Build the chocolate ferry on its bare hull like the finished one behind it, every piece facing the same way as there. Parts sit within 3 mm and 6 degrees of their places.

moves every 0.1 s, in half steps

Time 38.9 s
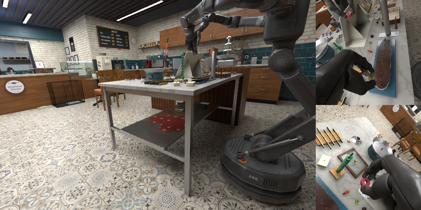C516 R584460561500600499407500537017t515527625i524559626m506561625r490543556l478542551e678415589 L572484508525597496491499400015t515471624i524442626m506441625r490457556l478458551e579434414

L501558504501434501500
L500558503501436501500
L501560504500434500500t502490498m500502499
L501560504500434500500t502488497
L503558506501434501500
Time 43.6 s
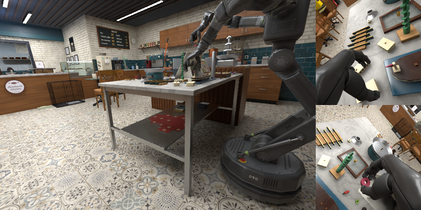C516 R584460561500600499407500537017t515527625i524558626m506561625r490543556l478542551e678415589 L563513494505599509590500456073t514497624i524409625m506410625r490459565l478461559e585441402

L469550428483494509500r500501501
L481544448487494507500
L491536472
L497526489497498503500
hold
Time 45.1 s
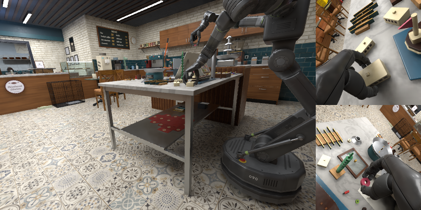C516 R584460561500600499407500537017t515527625i524558626m506561625r490543556l478542551e678415589 L559533481500600500592500460050t515486624i524422625m506420625r490460566l478461559e586447401

Lt500496500i499500500m500505500
Lt500496500m500505500
Lt500501500m500505500
Lt500498500i500501500m500501500
Lt500493499i500504500m500502499r500500498l501500499
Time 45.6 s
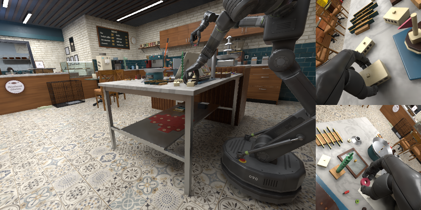C516 R584460561500600499407500537017t515527625i524558626m506561625r490543556l478542551e678415589 L559533481500600500592500460047t515485624i523423625m506424626r490460566l478461559e586447401

Lt500487499i500506500m500504499r500500497l501499497
Lr500500497
Lt500488498i500506499m500507498r500500497l501500497
Lr500500497l500500498
L500492500r500500497l500500498
L503480500r500500497l500500498
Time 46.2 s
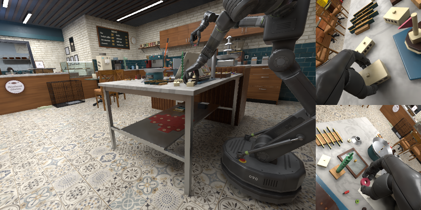C516 R584460561500600499407500537017t515527625i524558626m506561625r490543556l478542551e678415589 L559533481500600500592500460043t515483624i524425625m506424625r490460560l479460555e586447401

L503464503500502500500
L506448506500504500500t501488499r500499498l500499498e501476490
L512430517500506500500e499470496
L523412536500510500500e494474506
L536404560500512500500t501488498r499499498l500499499
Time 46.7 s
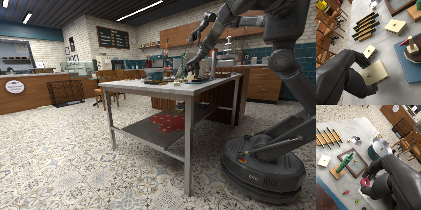C516 R584460561500600500407500537017t515527625i524558626m506561625r490543556l478542551e678415589 L560519485500600500590500456043t515483625i524425625m506425625r490459558l478459552e586442400

L548406577500512500500
L554414588499512501500
L558426598497514500500r500498499
L562446605499514499500e466492601
L567466609500514500500e472498615
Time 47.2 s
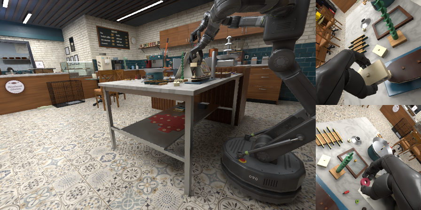C516 R584460561500600499407500537017t515527625i524558626m506561625r490543556l478542551e678415589 L573500507500600499584499446043t515483624i524425625m506424625r490457556l478458551e578440417

L564500604500512500500e480510612
L556540591500512500500e492528603
L541570564500512500500e501540574
L526580536501510501500e506544545
L512568514503508500500
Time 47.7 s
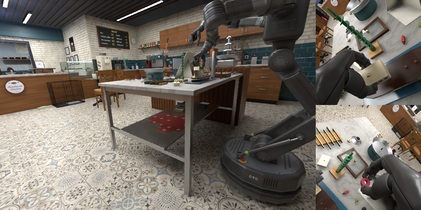C516 R584460562500600499407500537017t515527625i524558626m506561625r490543556l478542551e678415589 L584510527500600499578499438043t515483624i524425625m506424625r490457556l478458551e576446439

L506552503
L503528500
hold
hold
hold
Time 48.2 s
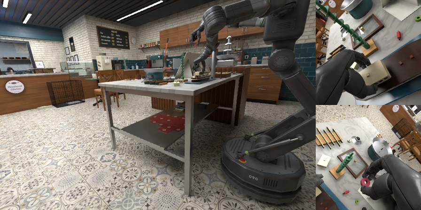C516 R584460561500600499407500537017t515527625i524558626m506561625r490543556l478542551e678415589 L584518528500600500577500436043t515483624i524425625m506425625r490457556l478458551e577450440

L501498499
L500504497500498500500
L500508494
L501508496
L501506499
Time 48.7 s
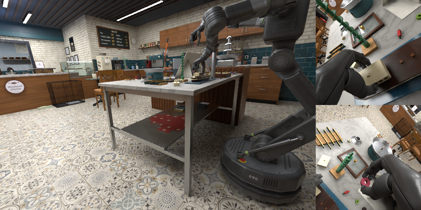C516 R584460561500600499407500537017t515527625i524558626m506561625r490543556l478542551e678415589 L584520527500600500578499437043t515483624i524425625m506425625r490457556l478458551e577451439

L503506500
L503506500
L503506500
L503506500
hold
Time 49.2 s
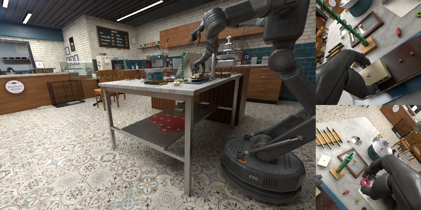C516 R584460561500600499407500537017t515527625i524558626m506561625r490543556l478542551e678415589 L584522527500600500578500437043t515483624i524425625m506425625r490457556l478458551e577452439

L503500500
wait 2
Lt501493500i499503500m500503500
L501498499t500499500i500501500m500501500
Lt500501500i500499500m500499500
L503496500t500501500i500498500m500498500
L503488500t500502500i500498500m500498500
L503476500t500502500i500497500m500497500
L500460500501502501500t500507500i500492500m500493500r500501502l500501502e494476494
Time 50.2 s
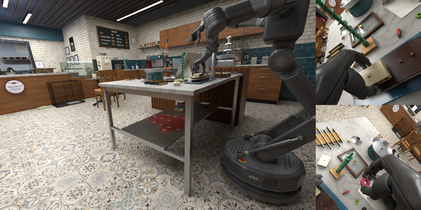C516 R584460561500600499407500537017t515527625i524558626m506561625r490543556l478542551e678415589 L584520527501600500578499437049t515486625i524422625m506422625r490457556l478458551e577452439

L497448497501508501500t500512500i500488500m500488500r500502506l500501503
L476438485500526500500i500490500r500501504l501503504
L449438472500544500500m500494500r500503504l501501505
L419458460500556500500r500502504
L406486459500560500500l500499503
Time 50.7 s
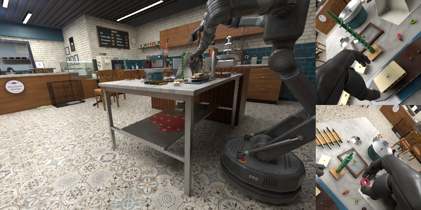C516 R584460561500600499407500537017t515527625i524558626m506561625r490543556l478542551e678415589 L575508522500600500559500419073t515498625i524410625m506410625r490461563l479461557e577441426

L406508479500556500500l500500502e502466469
L415518504501550499500r500499502e496476513
L424524524501546501500
L431530539501546501500
L440536550500546503500e497556575
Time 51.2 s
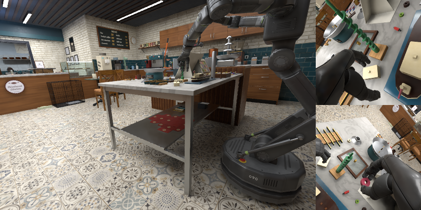C516 R584460562500600499407500537017t515527625i524558626m506561625r490543556l478542551e678415589 L553513523501600500519500402073t515498625i524410625m506409625r490460566l478461559e576438428

L448538550501544501500e504576579
L460542542501542501500e511574580
L474540527501532501500
L489532514501518501500
L499520504
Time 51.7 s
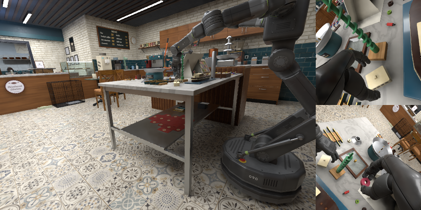C516 R584460561500600499407500537017t515527625i524558626m506561625r490543556l478542551e678415589 L544523532501600500490500401073t515498625i524410625m506409625r490460566l478461559e578453445

hold
L503500500
hold
hold
L501508501499500501500t500497500i500505500m500504500
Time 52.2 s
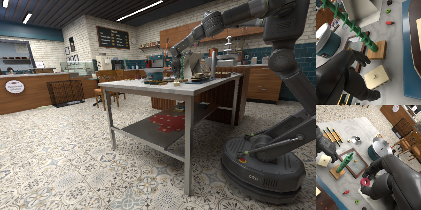C516 R584460561500600499407500537017t515527625i524558626m506561625r490543556l478542551e678415589 L544525532500600501489501401073t515498625i524410625m506409625r490460566l478461559e578454445

L501520501t500496500i500506500m500505500
L503530500499500501500t500496500i500506500m500505500
L503532500t500496500i500505500m500505500
L503528500t500496500i500505500m500505500
L503518500t500496500i500505500m500505500
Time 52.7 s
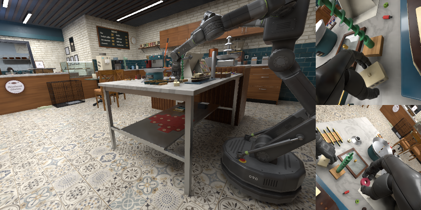C516 R584460561500600499407500537017t515527625i524558626m506561625r490543556l478542551e678415589 L543532532500600500489500401058t515492625i524419625m506418625r490460566l478461559e579458448

L503508500t500496500i500505500m500505500
Lt500496500i500505500m500505500
Lt500496500i500505500m500505500
Lt500496500i500499500m500505500
Lt500496500i500498500m500505500
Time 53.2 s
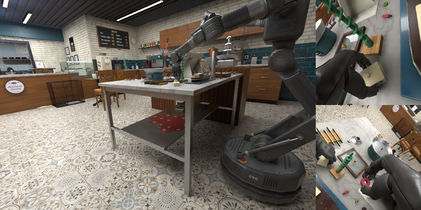C516 R584460561500600499407500537017t515527625i524558626m506561625r490543556l478542551e678415589 L543533532500600500489500401047t515486625i524423625m506425626r490460566l478461559e580459449

Lt500495500m500502500
Lt500496500i500503500m500502499
Lt500492499i500506500m500504499r500500498l501500498
Lt500489498i499507499m500506498r500500497
Lr500500497l501500497
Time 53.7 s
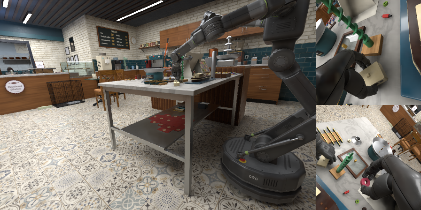C516 R584460561500600499407500537017t515527625i524558626m506561625r490543556l478542551e678415589 L543533532500600500489500401044t515484624i523426625m506426625r490460563l479461557e580459448

Lt500488498i499506499m500508498r500500497
L503490500r500500497l501500498
L503480500r500500497l500500498
L503464500499496501500
L504450499499490501500r500499497l500500498
L514430497500478500500e483446463
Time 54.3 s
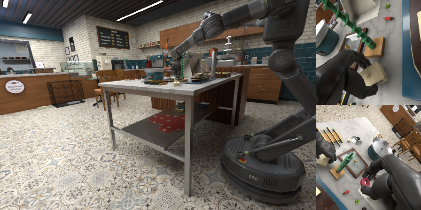C516 R584460561500600499407500537017t515527625i524558626m506561625r490543556l478542551e678415589 L544528532499600499492499400043t515484624i523426625m507426625r490460559l479461554e578455446

L532410492500466500500l500499498
L558412486500460500500
L582436482500460500500r499499499
L597464480501462499500e499476449
L610482487500460497500r500499499l500499499e505518463
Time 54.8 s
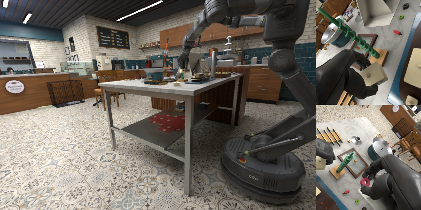C516 R584460561500600499407500537017t515527625i524558626m506561625r490543556l478542551e678415589 L558511529499600499523500403043t515484624i523426625m507426625r490459557l478460552e576440432

L619494495499456499500e505538486
L625496518500452500500
L624496542501450501500i500505499r500499499
L613494565503450500500
L603500575500452500500e517538631
